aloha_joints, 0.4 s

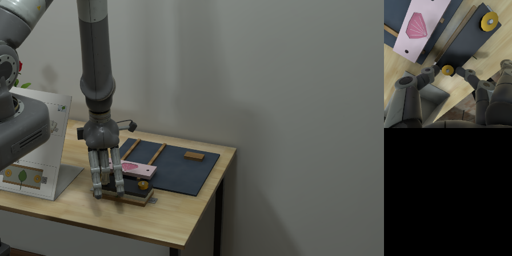R joints 1 52 -1 128 61 1 73, 430 -14 823, 0 0 -100, -71 -70 0, 38, tips 0 -32 176, 30 119 162, 0 29 178, -30 115 164. Torso joints 897. Camera -827 -979 1801, 78 42 -47, 48 -88 2
[0.024, 0.900, -0.017, 2.234, 1.057, 0.020, 1.266, 0.25, 0.000, -0.032, 0.176, 0.030, 0.119, 0.162, 0.000, 0.029, 0.178, -0.030, 0.115, 0.164, 0.897]

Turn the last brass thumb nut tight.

[-0.062, 0.838, -0.103, 2.263, 1.038, 0.104, 1.271, 0.25, 0.000, -0.032, 0.176, 0.030, 0.125, 0.157, 0.000, 0.029, 0.178, -0.030, 0.124, 0.157, 0.898]
